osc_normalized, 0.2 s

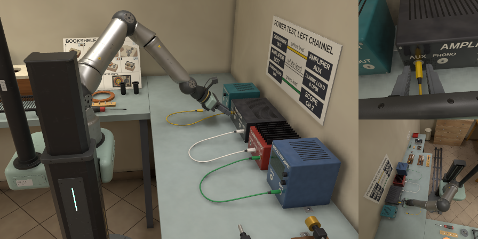R 286 -602 50, 0 -80 -59, -100 0 0, 26. Camera -948 -229 681, 88 -11 -47, -13 -99 0

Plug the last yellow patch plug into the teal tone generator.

[0.006, 0.073, 0.056, 0.000, 0.000, 0.000, 0.39]
